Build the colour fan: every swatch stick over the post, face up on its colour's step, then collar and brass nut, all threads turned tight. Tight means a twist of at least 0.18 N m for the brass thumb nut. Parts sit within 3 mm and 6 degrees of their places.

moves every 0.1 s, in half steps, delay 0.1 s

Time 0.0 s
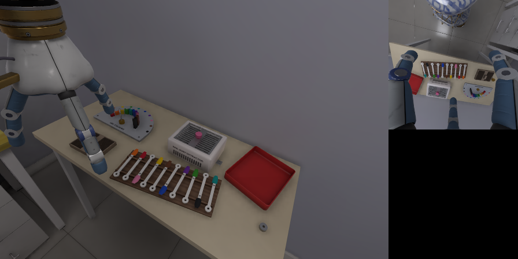C540 R458552310500600500430500572142t500418647i571541647m429541647e444493230

hold
B502503500
B509510500
B518521500
B527532500
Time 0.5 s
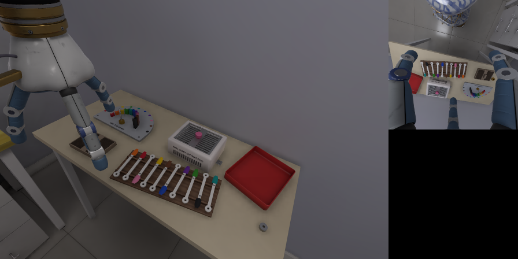C540 R458551313500600500430500572142t500418647i571541647m429541647e444493232

B533540500
B538545500
B541548500
B542550500
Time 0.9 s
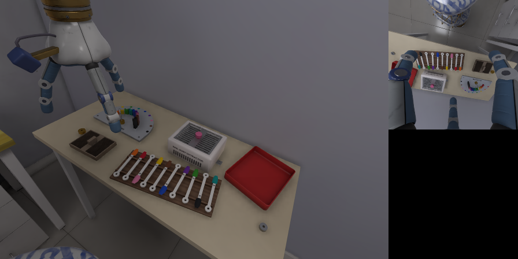C540 R457552335500600500430500572142t500418647i571541647m429541647e443493252

B540548500
B536544501
B531536501
B524528500
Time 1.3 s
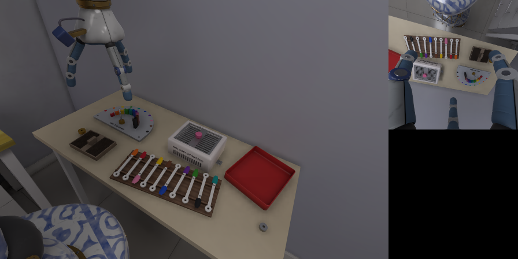C540 R455552361500600500430500572142t500418647i571541647m429541647e441493278

B515517500
hold
hold
hold
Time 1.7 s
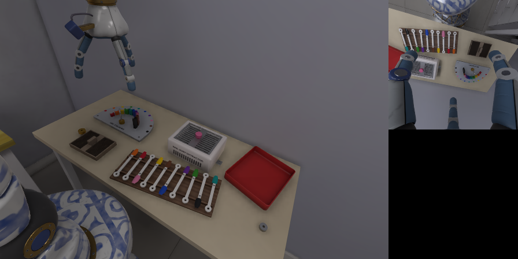C540 R454552369500600500430500572142t500418647i571541647m429541647e440493288

hold
hold
hold
R500512497500498500500t500503500i497499500m503499500
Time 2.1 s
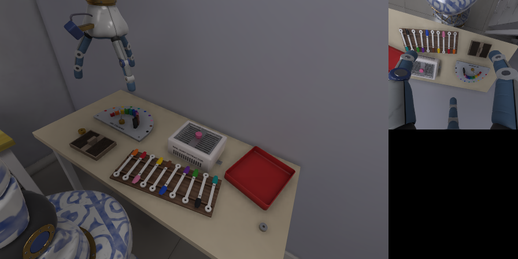C540 R454552368500600500430500572142t500418647i571541647m429541647e440493288

R502530496500494500500t500509500i493496500m507496500
R506556491500486500500t500512500i490494500m510494500
R508580487500480500500t500510500i491494500m509494500
R510596486500478500500t500507500i491495500m509495500
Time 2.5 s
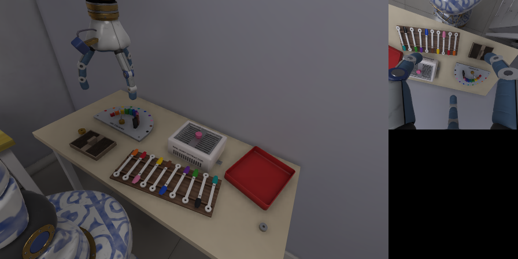C540 R455560367500600500425500567126t500429647i562536647m438536647e440493287

R510604486500476500500t500505500i491495500m509495500
R508604484502476499500t500505500i491495500m509495500
R507606485502476499500t500506500i491495500m509495500
R505606487500476500500t500507500i491495500m509495500
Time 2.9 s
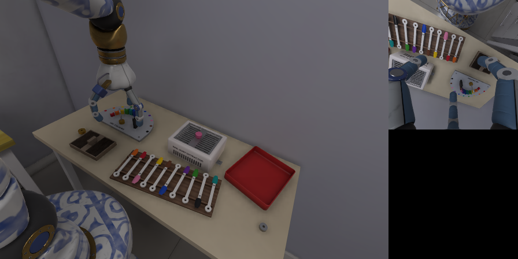C540 R457582364500600500415500553105t500437647i551529647m449529647e441493288

R506604491500476500500t500508500i491495500m509495500
R504590492502478499500t500508500i490494500m510494500
R503576493502482499500t500508500i490494500m510494500
R502554496500488500500t500508500i490494500m510494500
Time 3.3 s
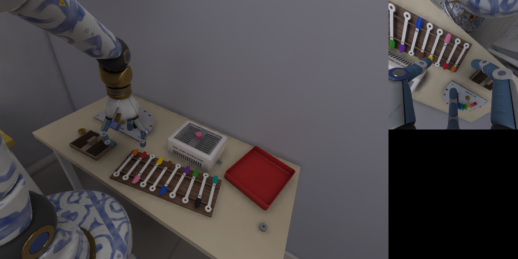C540 R458602362500600500408500538081t500446647i540523647m460523647e443493295

R502532499500492500500t500508500i489494500m511494500
R500514500t500511500i489493500m511494500
Rt500512499i489493499m511493499
Rt500513499i488493499m512493499
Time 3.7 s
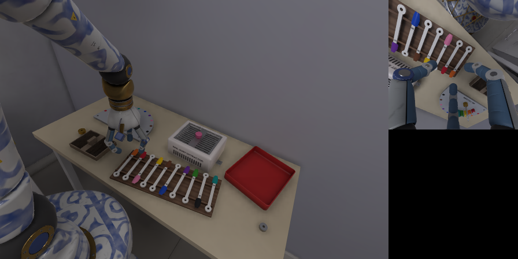C540 R458609362500600500406500534053t500458647i527515647m473516647e445494300

Rt500513500i495497500m505497500
Rt500512500i496498500m504498500
Rt500512500i497499500m503499500
Rt500503498i492496497m508495497
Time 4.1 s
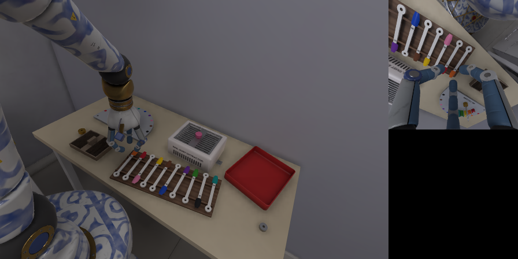C540 R458609362500600500406500534030t500475647i519511647m481511647e445494300

Rt500512494i480489489m520488489
Rt500501500i499499500m501499500
R502510499t500509498i493496497m507496497
R502526499t500495503i510506505m490506505
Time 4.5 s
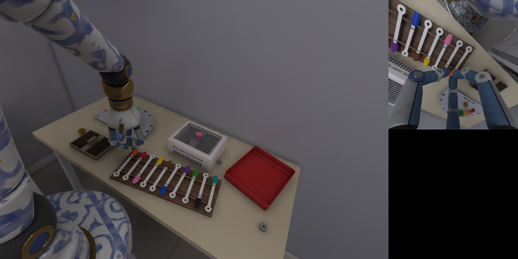C540 R458609362500600500406500534009t500482644i509505643m491505643e445494300

R500550500t500497502
R499566498
R499570498
R500564500
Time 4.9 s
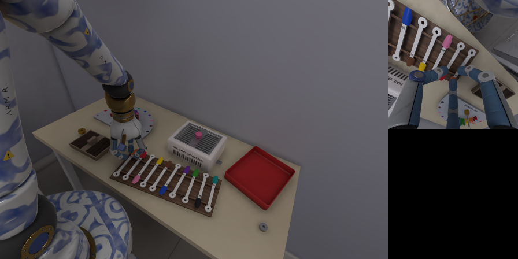C540 R458620361500600500406500534022t500480646i516509646m484509646e447496306

R500546500502498499500
R500528500
R499512498
hold
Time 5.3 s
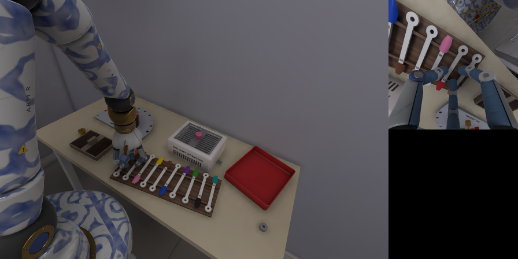C540 R458628361500600500406500533023t500480646i517510646m483509646e449499314

hold
hold
R502508499
R500516497
R500522497
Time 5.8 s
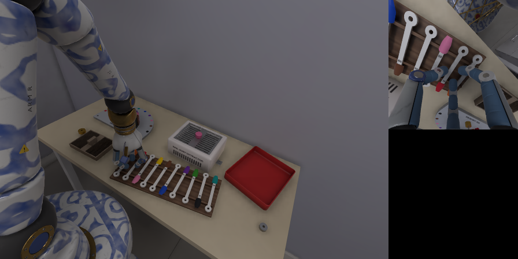C540 R458630361500600500406500533023t500480646i517510646m483509646e449500315

R499520498
R500514500
R500508500t500502500i498499500m502499500
Rt500504500i496498500m504498500
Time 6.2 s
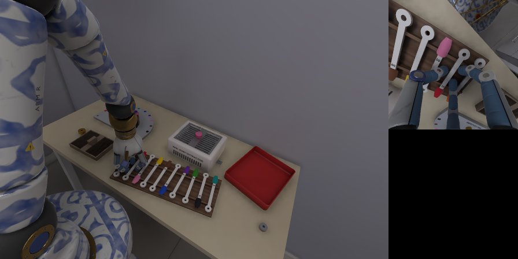C540 R458633361500600500406500533023t500480646i517510646m483509646e450501319

Rt500504500m504498500
R500500500t500504500i496498500m504498500
Rt500504500i496497500m504498500
Rt500501499i498499499m502499499
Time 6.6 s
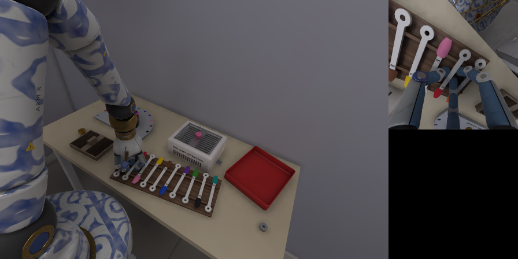C540 R458634361500600500406500533015t500484647i513508647m487508647e450501319

R500498500t500502499i497498498m503498498
R500486500
R500470500t500505499i497497499m503497499
R498442504500492500500t500505498
